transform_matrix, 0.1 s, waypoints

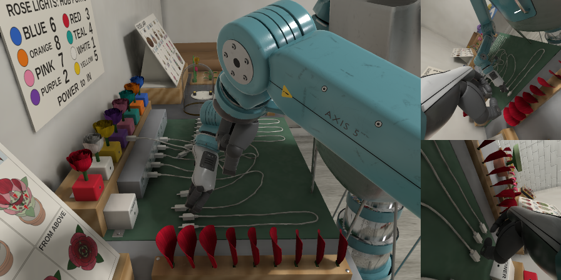R 457 56 40, 46 3 -89, -6 100 0, 8, tips 18 30 106, 18 63 108, 7 44 74. L 378 220 259, 25 0 -97, 0 100 0, 8, tips 17 -30 106, 18 -63 108, 6 -44 74. Base. Camera 388 608 512, 3 -88 -48, -100 -1 -3
right matrix: -0.885 -0.057 0.462 0.457 -0.050 0.998 0.027 0.056 -0.462 0.001 -0.887 0.040; gripper: 0.008; thumb: 0.018 0.030 0.106; index: 0.018 0.063 0.108; middle: 0.007 0.044 0.074
left matrix: -0.969 -0.004 0.247 0.378 -0.004 1.000 0.000 0.220 -0.247 -0.001 -0.969 0.259; gripper: 0.008; thumb: 0.017 -0.030 0.106; index: 0.018 -0.063 0.108; middle: 0.006 -0.044 0.074
base: 0.000 0.000 0.000

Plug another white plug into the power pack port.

right matrix: -0.885 -0.057 0.462 0.437 -0.051 0.998 0.027 0.056 -0.463 0.001 -0.887 0.015; gripper: 0.009; thumb: 0.018 0.030 0.107; index: 0.017 0.064 0.107
left matrix: -0.971 -0.008 0.241 0.377 -0.007 1.000 0.004 0.220 -0.241 0.002 -0.971 0.259; gripper: 0.009; thumb: 0.018 -0.029 0.107; index: 0.017 -0.063 0.108; middle: 0.006 -0.043 0.074
